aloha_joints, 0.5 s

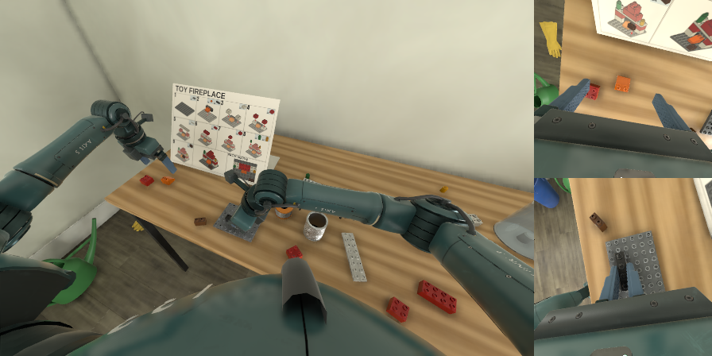R joints 62 10 -84 100 -124 67 15, 381 138 44, 13 48 -87, 96 -27 0, 15. L joints 48 57 -36 78 -114 89 -5, 531 447 84, 20 -5 -98, -24 -97 0, 110. Torso joints 309. Base. Camera 110 11 499, 70 10 -71, 14 -99 0
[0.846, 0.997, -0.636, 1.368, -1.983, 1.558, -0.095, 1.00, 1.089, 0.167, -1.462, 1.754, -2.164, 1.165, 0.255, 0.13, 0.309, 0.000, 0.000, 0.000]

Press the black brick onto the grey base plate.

[0.846, 0.997, -0.636, 1.368, -1.983, 1.558, -0.095, 1.00, 1.069, 0.165, -1.471, 1.747, -2.180, 1.135, 0.246, 0.00, 0.309, 0.000, 0.000, 0.000]
